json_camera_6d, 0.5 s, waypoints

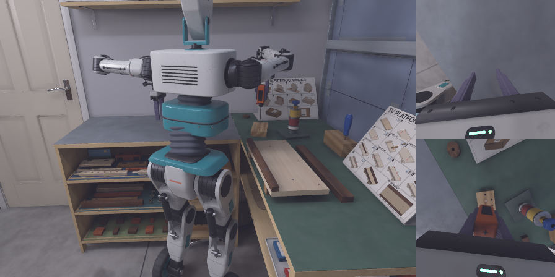R 320 -246 1552, 1 94 35, 87 17 -47, 42. L -295 -137 1595, 2 93 36, 23 -36 91, 60. Base. Camera 542, -2 -93 -36
{"right": {"position": [0.320, -0.246, 1.552], "rotation": [0.502, -0.309, 0.808, 0.865, 0.166, -0.473], "gripper": 0.042}, "left": {"position": [-0.295, -0.137, 1.595], "rotation": [-0.973, -0.067, 0.221, 0.230, -0.355, 0.906], "gripper": 0.060}, "base": [0.000, 0.000, 0.000]}

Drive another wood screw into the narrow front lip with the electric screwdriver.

{"right": {"position": [0.323, -0.232, 1.560], "rotation": [0.502, -0.309, 0.808, 0.865, 0.167, -0.473], "gripper": 0.032}, "left": {"position": [-0.296, -0.137, 1.594], "rotation": [-0.973, -0.067, 0.221, 0.231, -0.356, 0.906], "gripper": 0.060}, "base": [0.000, 0.000, 0.000]}
